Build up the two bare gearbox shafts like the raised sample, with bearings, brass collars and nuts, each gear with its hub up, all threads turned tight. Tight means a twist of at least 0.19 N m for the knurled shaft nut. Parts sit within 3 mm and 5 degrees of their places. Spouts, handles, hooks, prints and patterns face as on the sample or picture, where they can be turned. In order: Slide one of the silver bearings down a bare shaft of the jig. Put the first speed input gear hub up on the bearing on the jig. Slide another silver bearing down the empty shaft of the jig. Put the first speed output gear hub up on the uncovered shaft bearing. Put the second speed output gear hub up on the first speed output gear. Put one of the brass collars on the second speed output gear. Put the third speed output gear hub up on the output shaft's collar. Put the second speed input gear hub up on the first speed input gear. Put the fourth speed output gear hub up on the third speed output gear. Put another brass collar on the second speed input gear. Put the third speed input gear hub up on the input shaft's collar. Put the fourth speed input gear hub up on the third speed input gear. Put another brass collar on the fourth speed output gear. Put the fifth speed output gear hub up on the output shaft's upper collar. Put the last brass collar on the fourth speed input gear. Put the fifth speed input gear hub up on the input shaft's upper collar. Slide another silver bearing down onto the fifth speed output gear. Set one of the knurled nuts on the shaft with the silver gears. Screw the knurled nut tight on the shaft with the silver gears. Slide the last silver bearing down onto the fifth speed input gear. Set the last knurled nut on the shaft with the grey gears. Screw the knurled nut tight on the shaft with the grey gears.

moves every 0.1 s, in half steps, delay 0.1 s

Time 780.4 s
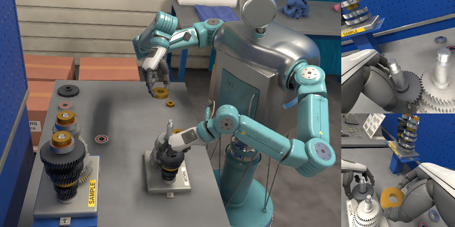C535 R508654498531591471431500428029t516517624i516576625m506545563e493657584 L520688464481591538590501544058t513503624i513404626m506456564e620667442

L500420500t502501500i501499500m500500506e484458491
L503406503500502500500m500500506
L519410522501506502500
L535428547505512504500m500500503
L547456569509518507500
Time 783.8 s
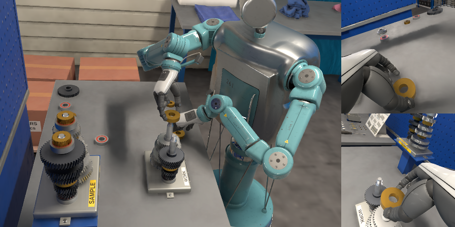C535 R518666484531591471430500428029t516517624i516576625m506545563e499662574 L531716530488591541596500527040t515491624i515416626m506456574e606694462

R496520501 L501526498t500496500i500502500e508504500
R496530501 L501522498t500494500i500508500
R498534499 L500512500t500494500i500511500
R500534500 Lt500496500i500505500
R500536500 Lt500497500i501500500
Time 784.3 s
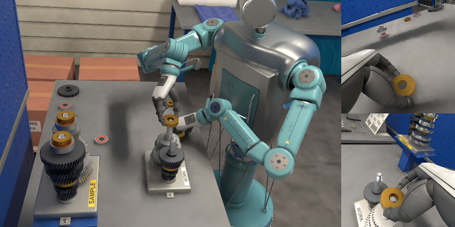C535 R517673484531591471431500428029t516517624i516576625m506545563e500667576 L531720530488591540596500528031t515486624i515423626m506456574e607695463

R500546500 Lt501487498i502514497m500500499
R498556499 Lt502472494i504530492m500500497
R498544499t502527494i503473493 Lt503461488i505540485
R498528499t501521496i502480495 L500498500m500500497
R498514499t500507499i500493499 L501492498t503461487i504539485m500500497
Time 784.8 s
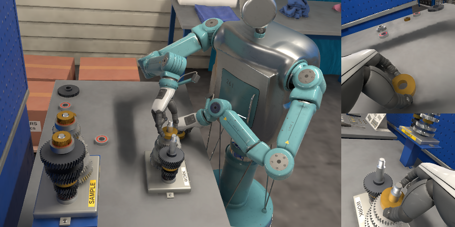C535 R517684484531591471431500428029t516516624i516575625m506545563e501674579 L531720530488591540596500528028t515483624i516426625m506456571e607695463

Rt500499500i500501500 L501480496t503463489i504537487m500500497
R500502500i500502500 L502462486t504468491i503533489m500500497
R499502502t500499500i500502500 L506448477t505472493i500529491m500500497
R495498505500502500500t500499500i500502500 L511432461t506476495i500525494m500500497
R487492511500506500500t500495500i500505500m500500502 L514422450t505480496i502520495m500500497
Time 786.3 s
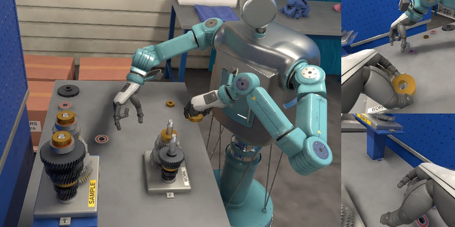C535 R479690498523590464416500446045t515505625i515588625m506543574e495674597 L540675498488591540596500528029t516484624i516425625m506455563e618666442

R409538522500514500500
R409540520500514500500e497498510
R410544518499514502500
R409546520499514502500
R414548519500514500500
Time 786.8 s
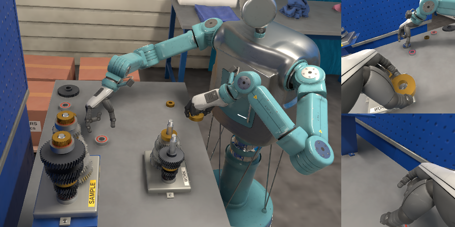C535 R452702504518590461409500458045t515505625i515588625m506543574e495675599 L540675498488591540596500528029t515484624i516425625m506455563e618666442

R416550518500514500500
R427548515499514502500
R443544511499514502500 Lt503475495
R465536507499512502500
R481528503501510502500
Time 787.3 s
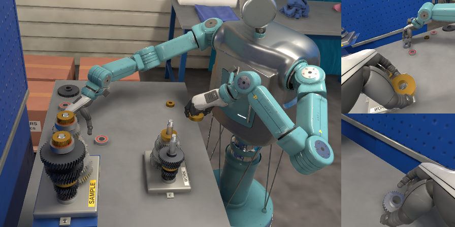C535 R436713508514590459405500468045t515505625i515588625m506543574e496675594 L540675498488591540596500528029t516484624i516425625m506455563e618666442

R491516502
R498504499500504500500
R500500500
R502500501500500500500
R500502500 L499498498
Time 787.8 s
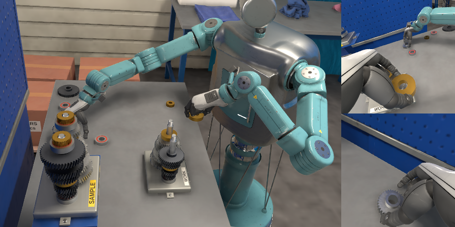C535 R434716508512591459404500472045t515505625i515588625m506543574e496676593 L540675498488591540596500528029t516484624i516425625m506455563e618666442

R501514498 L497492489
R501524498t500502500i500497500 L492486475
R502522499t500507500i500492500 L489478459
R502512499t500511500i500489500 L484468448
R500504500t500510500i500495500 L478460436
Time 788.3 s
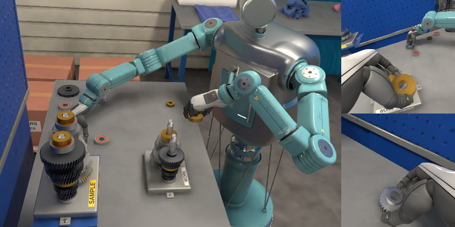C535 R434720508512591459404500472037t515510625i515582625m506543574e497677592 L538671490488591540596500528029t516484624i516425625m506455563e620664441

R500502500t500504500i501494500 L477458427
Rt501519498i502479497m500500497 L476456423
Rt502534493i504464491 L475456425
Rt503538490i505461488m500500497 L475456427500500500500
R500500500t503541488i505459487m500500497 L476458429
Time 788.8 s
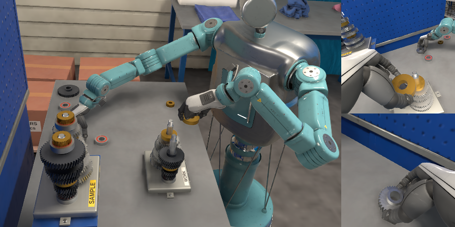C535 R434720508512591459404500472034t516512625i517580626m506543571e497677592 L531659470488591541596500528029t516484624i516425625m506455563e618658440

R502492501500498500500t503541488i503459486m500500497 L481464441
R504480499500494500500m500500497 L487474457
R514460496499492502500t504538490i503462488m500500497 L492484477
R525444492499492502500t505533492i499466490m500500497
R545430488500492500500t507529494i498470492m500500497e488484521
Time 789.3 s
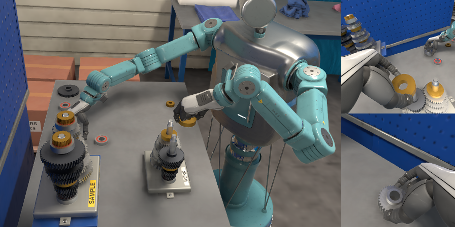C535 R438712507513591460406500467034t514513625i518580626m506544566e496676594 L528653461488591541596500528029t516484624i516425625m506455563e615654441

R561424484500492500500t507525495i499473494m500500497e488482520
R572424479500492500500t504522496i500477495m500501498e492486512 L502500501
R577428478499492498500t502520497i500480496m500501498e495488505
R579432478501492498500t500519497i501480497e494488498
R579434476500490500500t501521497i503479497m500501499e496486493
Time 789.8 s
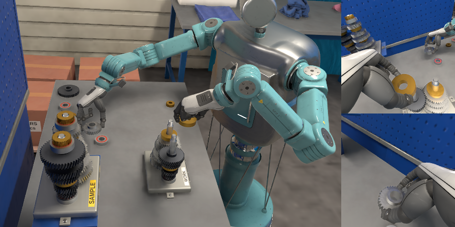C535 R456695502516591461408500461035t518512625i514580625m506545563e494672597 L528654461488591541596500528029t516484624i516425625m506455563e615654441

R582436475500490500500t501525495i504475495e498484485
R584438476501492498500t501529494i504471493e500482479
R586440476501492498500t501531493i504469492e499482475
R586444476500490500500t501533493i504467492e500482469
R586444474500490500500e503480466
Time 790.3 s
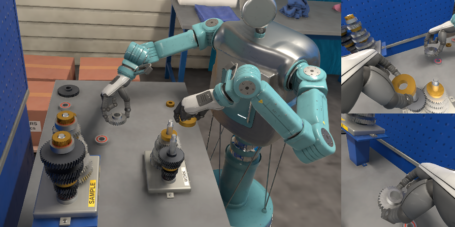C535 R478679495519591463411500454035t517512624i515580625m506545563e494668591 L528654461488591541596500528029t516484624i516425625m506455563e615654441

R588446475500492500500t501532493i504468492e507476460
R588448475500492500500t501530494i504470493
R588452475501492498500t501528495i503472494
R591456473501490498500t501527495i502473494
R592460474500490500500
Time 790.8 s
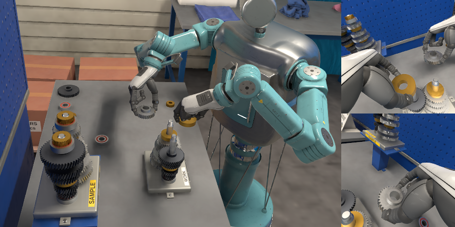C535 R502666488522591464415500447035t516512625i516579625m506545563e497662579 L528654461488591541596500528029t516484624i516425625m506455563e615654441

R586476476500492500500t501526495i502474494e510468463
R572494481500492500500e501462482
R543512487500492500500e496472499
R521520493499494498500e496494505
R506514500
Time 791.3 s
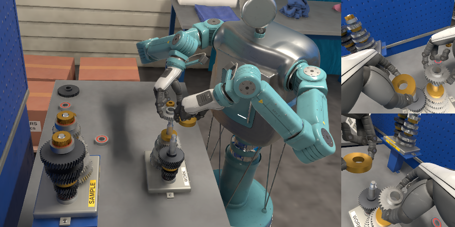C535 R518666484525591466419500441035t516512624i514579625m506545563e498655574 L528654461488591541596500528029t516484624i516425625m506455563e615654441

R502506501500498500500
R500498500
R500496500500500500500
R500498500 L500500500
R498508499 L493510502
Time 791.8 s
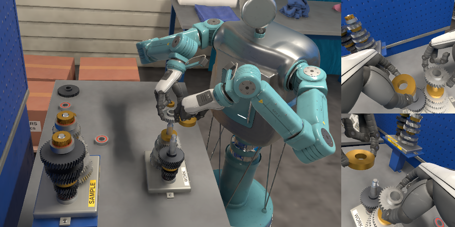C535 R518666484525591466419500441035t516512624i514579625m506545563e498656574 L528654461488591541596500528029t516484624i516425625m506455563e615654441

R496518499 L484524506
R496526499 L474542511
R500532500 L469552514
R499536502 L474546511
R499536502t500526496i503475495 L481528507t504476495i502524494
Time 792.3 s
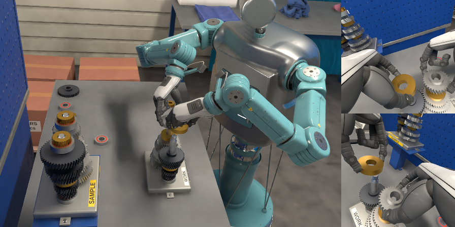C535 R517674483525591466419500441036t516512624i514579625m506545563e498661576 L522664463489591541596500528029t516484624i516425625m506455563e612659442

R499536502 L491514504
R500536500500502500500 L498504501
R500526500
R500516500t500521497i502480497
R499508502t501507500i501493500 L500498500t500476495i503522495
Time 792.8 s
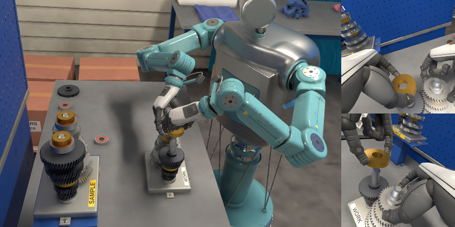C535 R518681483525591466419500441036t515511625i514579625m506545563e498666577 L520666464488591541596500528029t518484625i515426625m506455563e611660443

R498504501t501500500i500501500
Rt501499500i500501500
Rt500499500i500502500
R496498507500502500500t500498500i500502500 Lt501478495
R487496515498504499500t500496500i500506500m500499502
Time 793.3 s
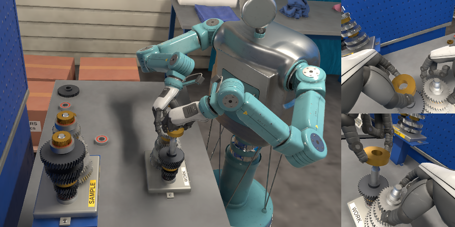C535 R517682484525591465419500442040t516508625i515582626m506545563e498666578 L520666464488591541596500528029t517484624i515425625m506455563e611660443

R475498530496508499500t499494500i500508500m500499505e484500535
R460500545494510498500t499496500m500500506
R445506562495508496500t499499500m500500506
R433512575495508496500t500497500i501505500m500500506
R425514581496508499500t500491500i501510500m500499505
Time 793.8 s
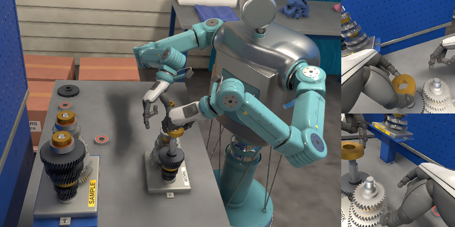C535 R505683497523588459414499448049t515503625i515590626m506544571e493669594 L520666464488591541596500528029t517484624i515425625m506455563e611660443

R425516581496510499500t500488499i500512499e488506603
R428518580497510497500e494498602
R426518579495508496500i500504499m500500501
R426518579494508498500
R426520579496510499500t500499500
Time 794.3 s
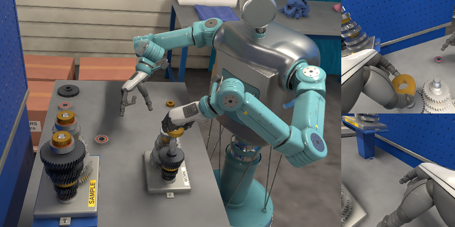C535 R485687518521586454410498455067t515491624i515603625m506544574e493669622 L520666464488591541596500528029t517484624i515425625m506455563e612660443

R427522577496510499500
R427522577495510496500
R426522579495510496500
R428522580496508499500
R428522578496508499500e522472562
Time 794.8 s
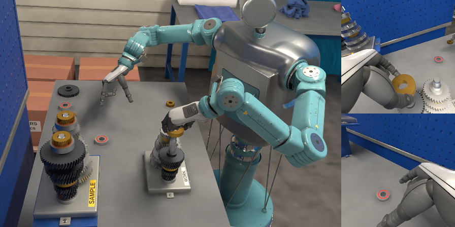C535 R464694541519583448407498464068t515491624i515603624m506544574e499666643 L520666464488591541596500528029t517484624i515425625m506455563e611660443

R427522577494510498500 Le505494497
R426524579494510498500
R428524580496510499500
R427524577496510499500
R427526577496510499500
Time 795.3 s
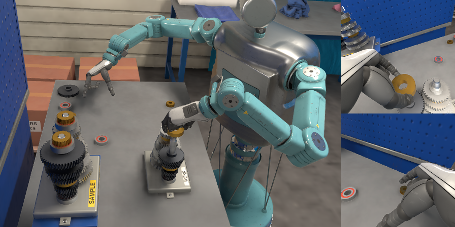C535 R444700562515580443404498472068t515491624i515603624m506544574e504660654 L520666464488591541596500528029t516484624i515425625m506455563e612659442

R427526577494508498500 Lt500478496
R428526578494508498500
R428528578497510497500
R429530576497510497500
R429532576496510499500 Li503521495
